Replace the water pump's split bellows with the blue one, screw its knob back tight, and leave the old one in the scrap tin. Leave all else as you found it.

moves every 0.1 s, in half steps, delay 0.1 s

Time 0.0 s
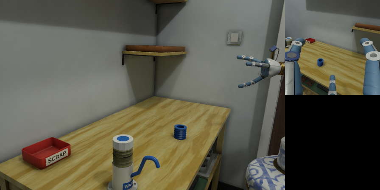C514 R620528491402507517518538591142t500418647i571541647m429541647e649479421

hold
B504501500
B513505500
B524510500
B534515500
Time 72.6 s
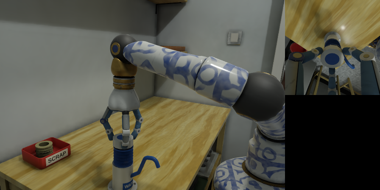C514 R490569390500600500598500482058t500463646i531519646m467517646e560525351

R500500500500394500500i502501500
R500500500502394500500m499501500e511478507
R502500500502392500500i502500500
R502500499500394500500
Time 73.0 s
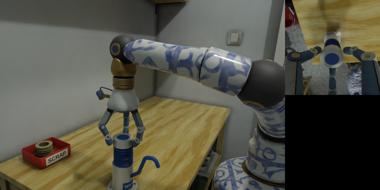C514 R490569390500600500586500550063t500460646i533520646m465520646e562520352

R500498500500392500500m499501500
R500498500500394500500t500499500
R500500500500394500500
R500500500500394500500e508476516
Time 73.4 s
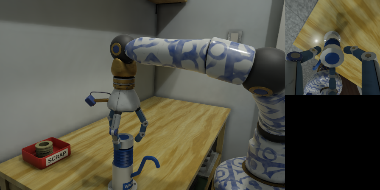C514 R490569390500600500524500597064t500460646i535520646m465520646e564514355

R500498500500394500500
R500498500500394500500
R500500500500394500500
R500500502500392500500
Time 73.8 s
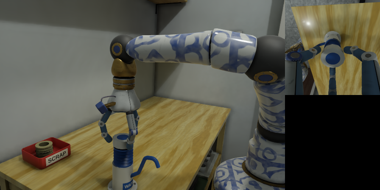C514 R490569390500600500438500579065t500459646i535520646m465521646e567507361

R500500502500394500500
R502500500500394500500
R500500498500394500500
R500498500500394500500
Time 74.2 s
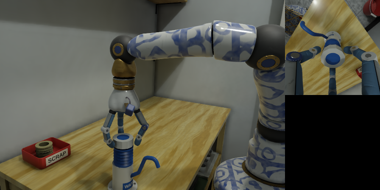C514 R490569390500600500400500510065t500459646i535520646m464521646e569501366

R500498500500394500500
R500500500500394500500
R500500500500394498500
R500500500500396500500
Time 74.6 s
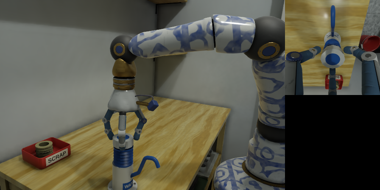C514 R490569390500600500424500435065t500459646i535520646m464521646e569497372

R500500500500394500500
R502498500500394500500e503490515
R500500500500394500500e501496504
R500500500500394500500
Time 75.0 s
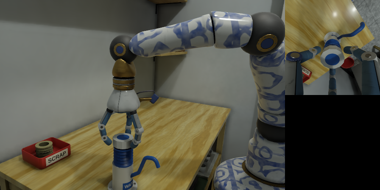C514 R490569390500600500494500400065t500459646i535520646m464521646e570495376

R500500500500394500500e500500500
R500498500500394500500
R500500498500402500500
R501498502500440500500
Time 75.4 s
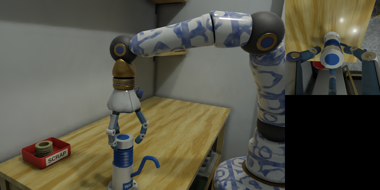C514 R490569390500600500567500426065t500459646i535520646m464521646e570494377

R502500500500478500500
hold
hold
R500498502t500502500i498499500m502499500
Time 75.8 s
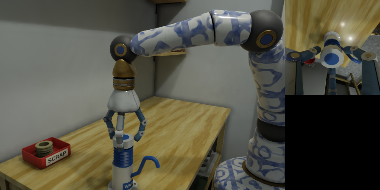C514 R490569390500600500580500439065t500459646i535520646m465521646e570494378

R500498500500502500500t500505500i497498500m504498500
R500498500500506500500i497498500
R500498500500516500500t500505500i497498500m504498500
R500498500500550500500t500499500i497498501m504498500
R500500500500586500500t500501500i500500501m500499500
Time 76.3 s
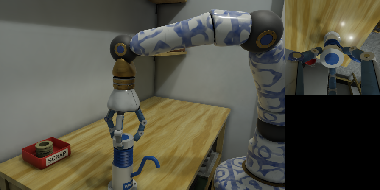C514 R490569390500600500572500431057t500463647i532518646m468519646e570495377

R500500500500602500500t500513496i485492495m515491495
R500500502500604500500t500527490i470483485m530482485
R501500502500606500500t500535484i460478475m539476475
R502498500500604500500t500532486i463478477m537477477
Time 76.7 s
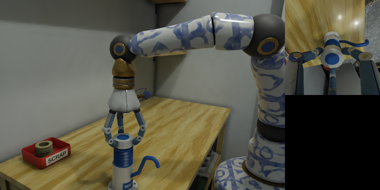C514 R490569390500600500505500400052t500465646i529517646m471518646e569498370

R500498500500606500500t500529487i466479479m535478479
R500498502500604500500t500527489i468480482m534479482
R501498502500604500500t500526489i470481483m532480483e495518480
R501498502500606500500t500525490i471482484m531480484
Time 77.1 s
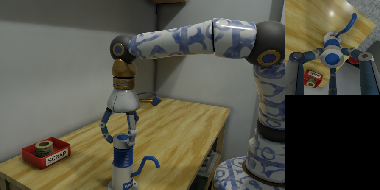C514 R490569390500600500440500420052t500466646i528517646m471518646e568502366

R501498502500604500500i471482485m530481485
R501498502500606500500t500524491i472482485
R501498502500606500500
R501498502500604500500
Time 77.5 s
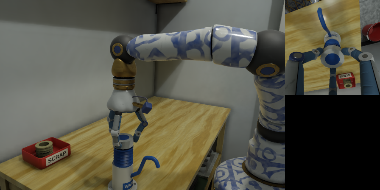C514 R490569390500600500400500498052t500466646i529517646m471519646e566508359

R501498502500604500500
R501496502500604500500
R501496502500606500500m528480485
R501496502500606500500
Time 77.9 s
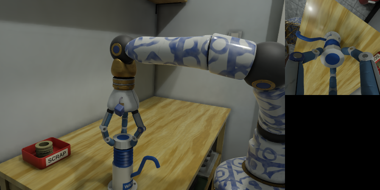C514 R490569390500600500428500570052t500466646i530516646m471519646e564514355

R503496503500604500500
R503496503500606500500e487532485
R501496502500606500500
R502496500500604500500t500524491i471484486m527481486
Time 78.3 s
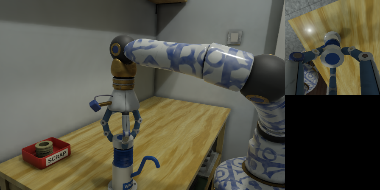C514 R490569390500600500500500600052t500465646i530516646m471518646e561521352

R502496500500604500500e495512495
R502496500500606500500e499504498
R502496500500606500500
R502496500500606500500e502498500
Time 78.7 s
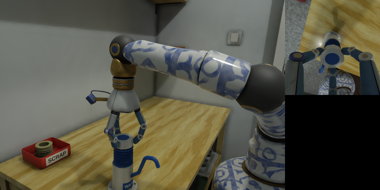C514 R490569390500600500571500570052t500465646i529516646m471518646e560524351

R502496500500606500500
R502496500500606502500
R502496500500606500500i473484487e499504498
R500496500500596500500
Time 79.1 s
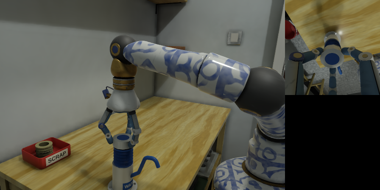C514 R490570390500600500600500498052t500465646i529516646m471518646e560525350

R500496500500560500500
R500496500500522500500t500523491
hold
hold
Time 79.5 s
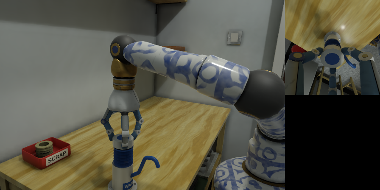C514 R490570390500600500592500461052t500465646i529516646m471518646e560526350

R500496502500498500500t500518494i479488491m521486491
R500498502t500506499i493496498m507495498
R500498500500494500500t500499500i501500500m500501500
R500498500500484500500t500498500m499500500
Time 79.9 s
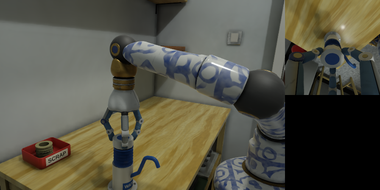C514 R490569390500600500593500462054t500465646i529517646m470518646e560525350

R500500500500450500500t500498500i502500500m499501500
R502500500500414500500t500498500i502500500m499501500
R502500500500398500500t500497500i503501500m498502500
R500500500500396500500
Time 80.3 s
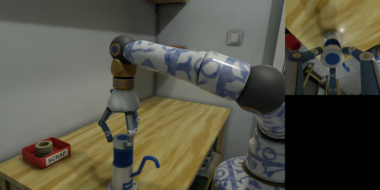C514 R490569390500600500600500498058t500462646i531518646m468519646e561522351

R500500500500394500500i502502500m498501500
R500498500500394500500t500499500i502502500
R500498500500394500500m498500500
R500500500500394500500
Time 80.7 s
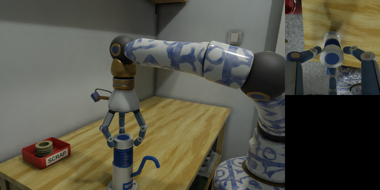C514 R490569390501600500564500577063t500460646i534520646m466521646e564514355

R502500500500394502500
R502498500500396502500
R500498500500394500500
R498500500500394500500t500499500
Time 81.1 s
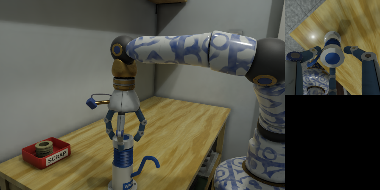C514 R491569390500600500490500599065t500460646i535520646m465520646e566508359

R500500500500394500500
R502498500500394500500
R500498500500394500500
R500500500500394500500
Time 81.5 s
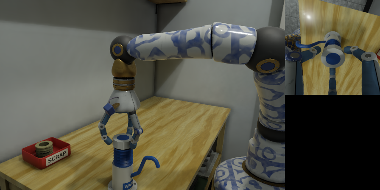C514 R490569390500600500421500561065t500459646i535520646m465520646e568502365

R500500500500394500500
R500500500500394500500
R500500500500396500500
R500500500500396500500
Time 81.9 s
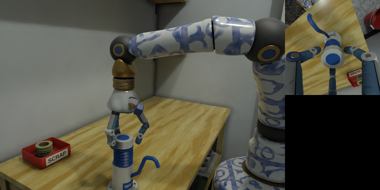C514 R490570390500600500401500486065t500459646i535520646m465520646e569498370

R500498500500394500500
R500498500500394500500
R500500500500394500500
R502500500500396500500e501498506
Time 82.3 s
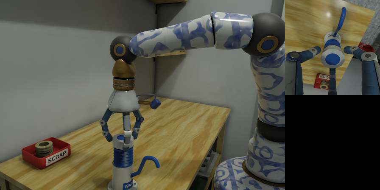C514 R490569390500600500442500419065t500459646i535520646m465520646e570495376

R502498500500396500500
R500500498500394500500e500502498
R500500502500394500500
R500500500500396500500e498500500
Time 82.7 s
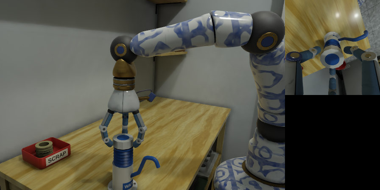C514 R490570390500600500517500401065t500459646i535520646m465520646e570495376

R500498502500394500500
R500500498500402500500
R500498500500438500500
R500500500500478500500
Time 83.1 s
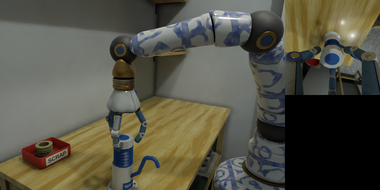C514 R490569390500600500579500438065t500459646i535520646m465520646e570494378

hold
hold
R502498500t500502500i498499500m502499500
R500498500500502500500t500504500i496498500m504498500
R500498500500506500500
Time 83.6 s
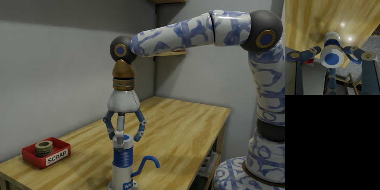C514 R490569390500600500581500442064t500460646i534520646m465520646e570494378

R500498500500516500500t500504500i497498500m504498500
R502498500500550500500t500504500i497498500m504498500
R500498500500586500500t500500501i500499500m500499500
R500500502500602500500t500513497i485491495m515490495
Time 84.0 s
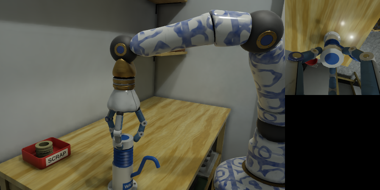C514 R490569390500600500562500422056t500463647i530518646m469519646e570495375

R500500502500604500500t500526490i470483485m530482485
R502500500500604500500t500533485i461478477m539477476e497514479
R500500500500606500500t500529487i466480480m536479479
R500498502500606500500t500526489i469482483m533480482
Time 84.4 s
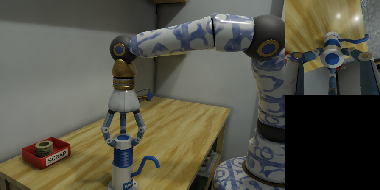C514 R490569390500600500489500401051t500466646i528517645m470518646e569499370

R500498502500606500500t500523491i471483485m530481484
R501498502500606500500t500522491i472484486m529482485
R501498502500606500500t500521492i473484487m528482486
R501498502500604500500i474484487
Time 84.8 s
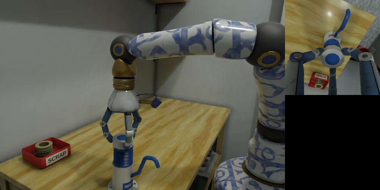C514 R490569390500600500421500439051t500466646i528517646m470518646e568504364

R501498502500606498500
R501498502500606498500t500520493m527483487
R501498502500606500500
R501498502500604500500
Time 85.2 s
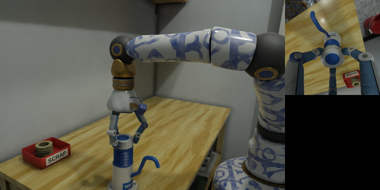C514 R490569390500600500401500515052t500466646i529517646m471518646e566510358

R501498502500604500500i474486487
R503498503500604500500
R503498503500606500500
R501498502500604498500
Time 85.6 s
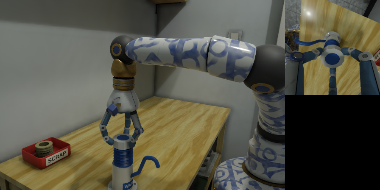C514 R490570390499600500441500581052t500466646i529517646m471518646e564516354

R501498502498604500500i473487488m525483488
R503498503500604500500
R503496503500606500500e487530486
R502496500500606500500
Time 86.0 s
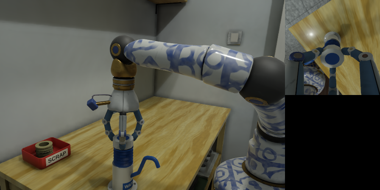C514 R490570390500600500516500599052t500466646i529517646m471518646e561522351

R502498500500604500500e497508497
R502498500498606500500
R502498500498606500500t500520492i474487488m525484488e501494502
R502498500500604500500t500520493i475487489
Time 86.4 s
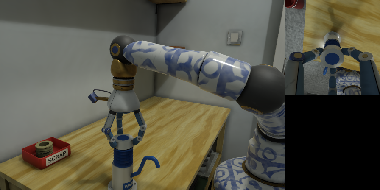C514 R490570390500600500582500557052t500466646i529517646m471518646e560523351

R502496500500606500500
R502496500500606500500t500521492i474487488m526484487
R500498500500598500500e500502500
R500498500500562500500
